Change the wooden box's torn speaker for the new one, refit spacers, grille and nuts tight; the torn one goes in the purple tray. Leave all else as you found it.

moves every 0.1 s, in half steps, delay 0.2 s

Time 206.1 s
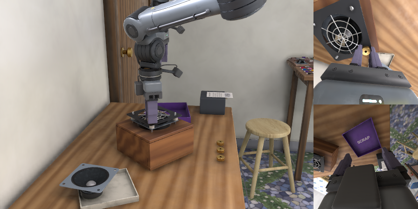C520 R504570576500600500526500597094e559475617 L495592474500600500540500408023e544502426

L500500502500468500500e498498500
L502500502500490500500
L500500500
hold
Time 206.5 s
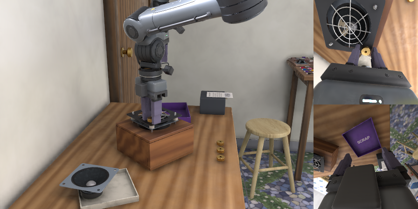C520 R504570577500600500526500597094e559475617 L495592475500600500564500423035e544502426

hold
hold
L500500500500524500500
L500500500500550500500
L500498500500576500500
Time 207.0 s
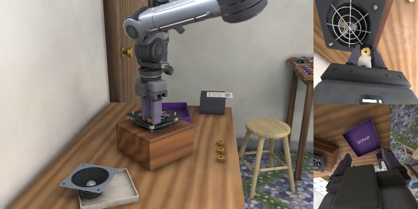C520 R504570576500600500526500597094e559475617 L495593474500600500558500419035e544502426

L500500500500598500500
L500500500500606500500
L500500500500608500500
L500500500500608500500e492482499
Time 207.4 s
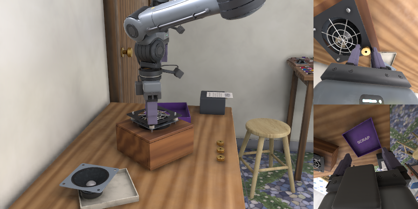C520 R504570576500600500526500597094e559475617 L495593475500600500493500400035e543500425

L500500500500608500500
L498498498500608500500
L500500498500608500500
L500500500500608500500
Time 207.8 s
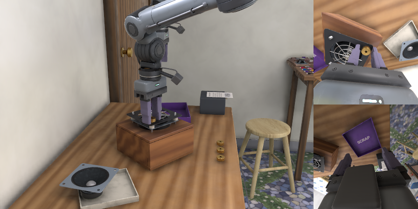C520 R504570577500600500526500597094e559475617 L495593474500600500421500438035e541496425

L500500500500608500500e492480499
L500498502500608500500
L500500500500608500500
L500500500500608500500
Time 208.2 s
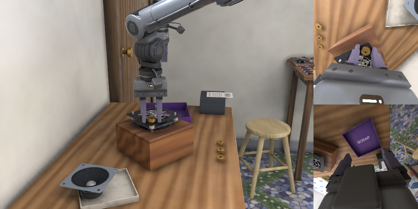C520 R504570576500600500526500597094e559475617 L495592474500600500401500516035e540493426

L500500500500608500500
L500500500500608500500
L500500500500608500500e492480501
L500500500500608500500
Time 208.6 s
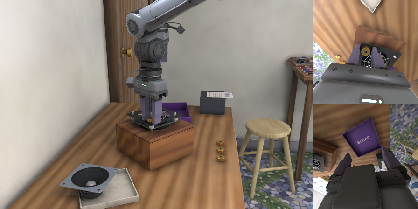C520 R504570576500600500526500597094e559475617 L495592474500600500446500584035e538490426

L500498500500608500500
L502500500500608500500
L500500500502608500500
L500500500500608500500e492480505
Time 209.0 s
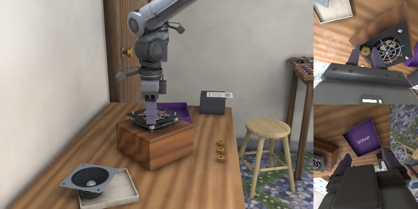C520 R504570576500600500526500597094e559475617 L495592474500600500526500597035e537486427

L500500500500608500500
L500500500500608500500
L500500500500608500500
L500500500500608500500
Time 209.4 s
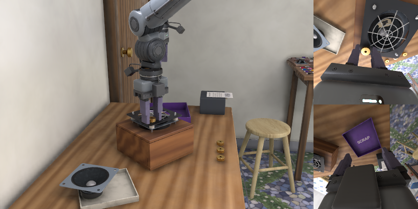C520 R504570577500600500526500597094e559475617 L495592474500600500589500546035e535482428

L498498500500608500500
L500500500500608500500e489476511
L500500500500604500465
L500498500500586500500
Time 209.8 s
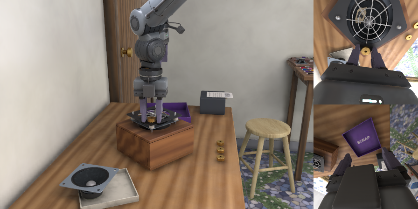C520 R504570576500600500526500597094e559475617 L495592474500600500593500465035e533478430

L500500500500562500500
L500500500500532500500
L500500500500506500500
L500500500500478500500
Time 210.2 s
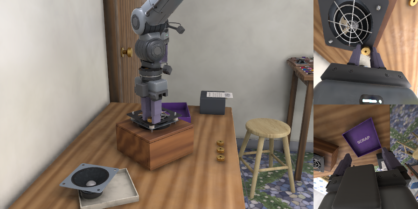C520 R504570576500600500526500597094e559475617 L495592474500600500566500425024e532475431

L500500500500452500500
L500500500500424500500
L500500500500402500500e507512492
L500500500500394500500
